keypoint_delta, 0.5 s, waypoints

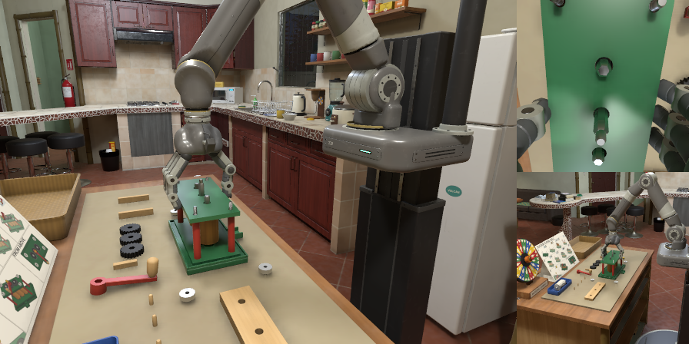R -141 265 765, 0 100 0, -92 0 -39, 106, tips 0 -67 176, 30 63 178, 0 62 178, -30 63 178. Base. Camera 412, 0 26 96, 100 0 0

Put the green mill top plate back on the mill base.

R501505500511498505490500495t500493500i500509500m500508500r500509500 B500500500
